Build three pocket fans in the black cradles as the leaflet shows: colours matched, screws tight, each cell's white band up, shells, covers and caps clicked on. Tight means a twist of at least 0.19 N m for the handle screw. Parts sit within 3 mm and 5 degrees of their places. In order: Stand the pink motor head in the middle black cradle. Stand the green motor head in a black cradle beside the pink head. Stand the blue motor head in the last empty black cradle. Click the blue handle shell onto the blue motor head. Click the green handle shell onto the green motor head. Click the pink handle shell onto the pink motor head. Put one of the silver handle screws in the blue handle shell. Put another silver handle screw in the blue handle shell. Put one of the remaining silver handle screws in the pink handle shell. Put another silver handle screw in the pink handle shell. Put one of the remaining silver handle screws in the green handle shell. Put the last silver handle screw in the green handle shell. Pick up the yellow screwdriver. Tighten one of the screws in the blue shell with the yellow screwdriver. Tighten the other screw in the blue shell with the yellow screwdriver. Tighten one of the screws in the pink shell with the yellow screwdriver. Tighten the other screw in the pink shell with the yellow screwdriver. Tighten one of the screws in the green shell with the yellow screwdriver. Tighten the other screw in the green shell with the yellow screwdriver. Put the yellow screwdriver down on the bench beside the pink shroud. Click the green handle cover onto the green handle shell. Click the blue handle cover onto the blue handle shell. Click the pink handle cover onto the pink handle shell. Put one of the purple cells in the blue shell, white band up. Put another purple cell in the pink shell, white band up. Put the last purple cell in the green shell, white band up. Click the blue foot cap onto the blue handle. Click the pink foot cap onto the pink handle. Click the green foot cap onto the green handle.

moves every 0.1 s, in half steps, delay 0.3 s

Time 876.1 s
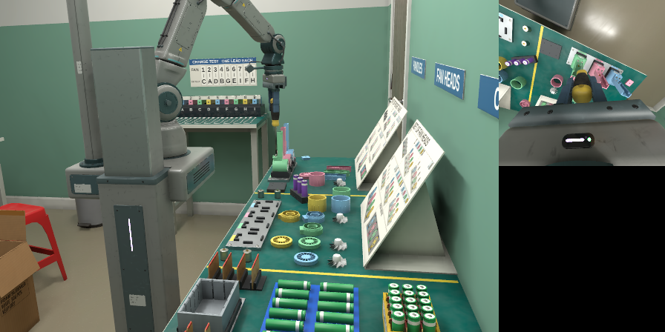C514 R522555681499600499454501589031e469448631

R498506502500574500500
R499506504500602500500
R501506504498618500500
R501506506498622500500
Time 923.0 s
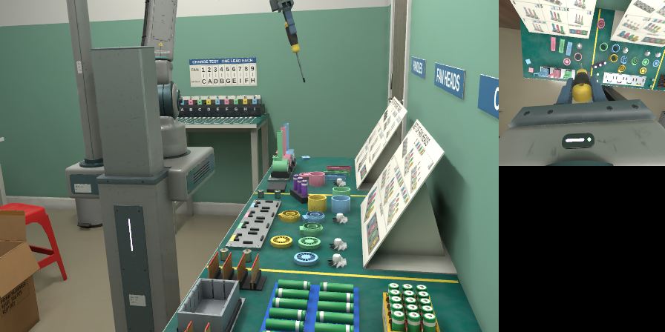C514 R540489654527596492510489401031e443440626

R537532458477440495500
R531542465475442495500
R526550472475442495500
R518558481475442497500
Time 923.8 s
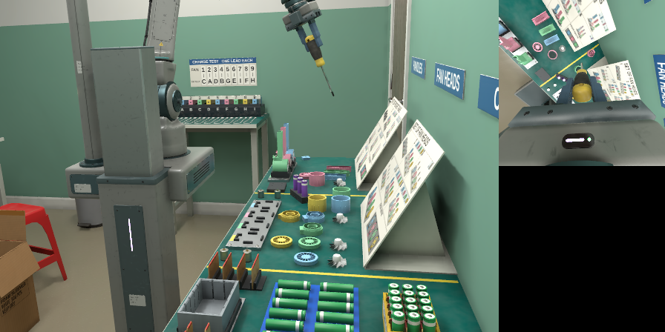C514 R554504639539592490578462451031e447440623

R502568500469444498500
R502570502469444498500
R502570502469446496500
R502572498467446497500
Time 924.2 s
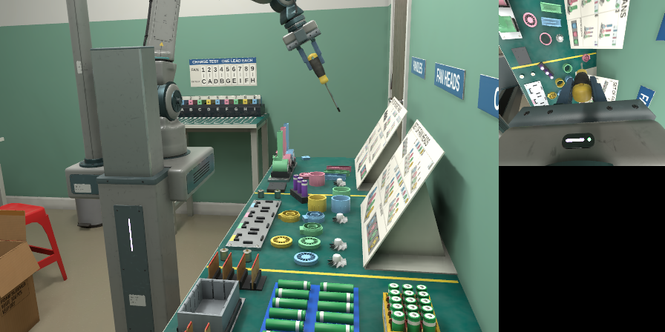C514 R555518638545589489589455496031e447440624

R500574500465446499500
R500576500465448499500
R502578500465450499500
R502582500465450499500
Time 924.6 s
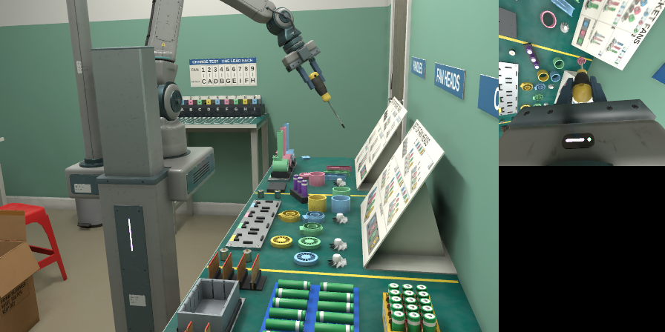C514 R556533638551585488581458541031e450442629

R502584500465452499500
R500586498465454499500
R500588500467456499500
R500592500468460501500
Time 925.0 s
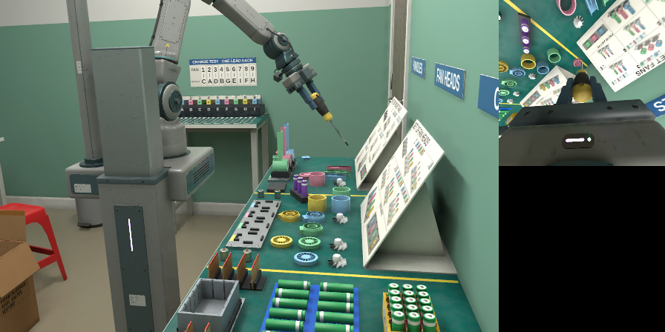C514 R556550638556582487558472576031e457446640

R500592500470464500500e532582611
R500588500478474499500e528586599
R500580498486484498500e528584583
R500566498494492499500e523570559
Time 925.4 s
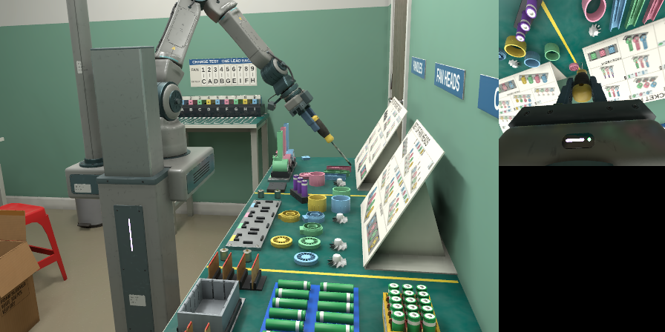C514 R556569638560579486531493595031e464460660

R498552500e518554542
R488540502500500502500e508536527
R476532503
R467536507501500504500
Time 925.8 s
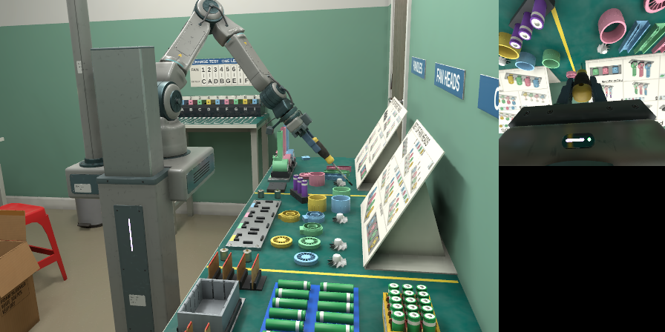C514 R556585638562577486521501598031e469474674

R465544509501500508500
R467550509501500510500
R471552506503500508500
R473556506503500508500
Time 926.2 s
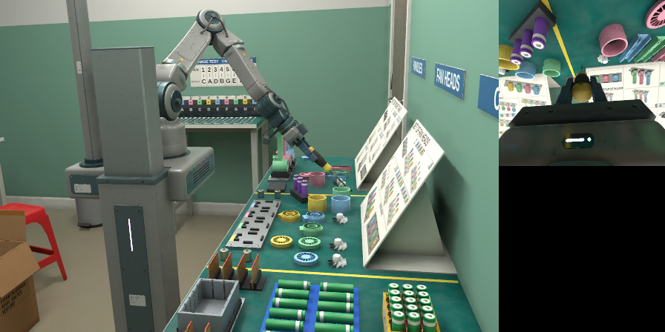C514 R551592638563577485521501598032e467481680

R475556506
R480554505501500506500
R486548504501500506500
R490544501501500508500
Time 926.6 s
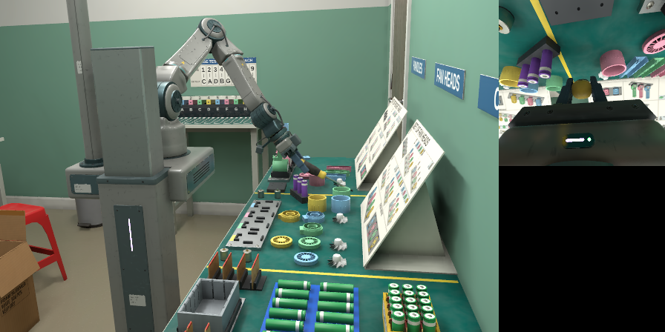C514 R545602640559579487521501598032e467490685

R492538501
R494528501
R496518501501500506500
R498510500
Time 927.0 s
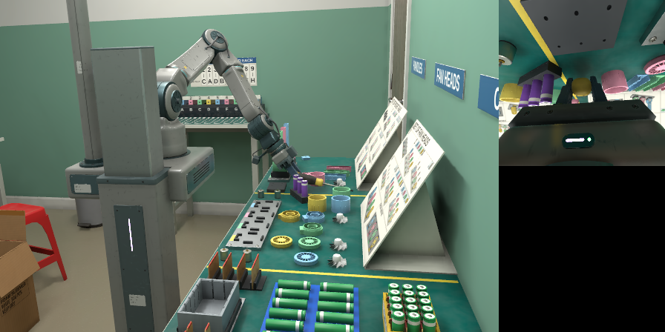C514 R542612640557581487521501598032e469498689

hold
hold
hold
R500502500503500504510
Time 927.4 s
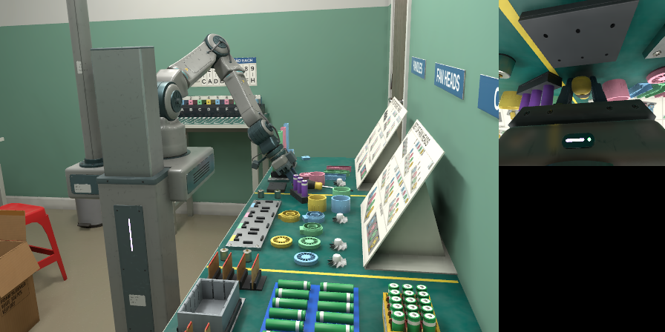C514 R542615640557581487521501598031e470499689

R500502500503500504506
R500502500500500502500
hold
hold
